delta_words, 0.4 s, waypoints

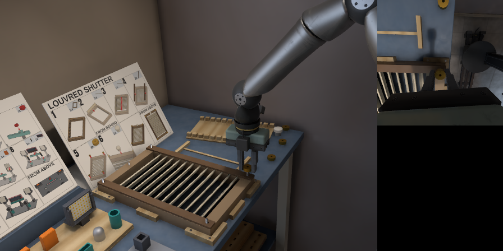R 125 587 881, 1 100 0, 89 -1 -46, 26. Base. Camera 1459, -3 45 89, 100 8 0

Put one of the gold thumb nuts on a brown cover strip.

R left 1 down 5 near 1 close 26
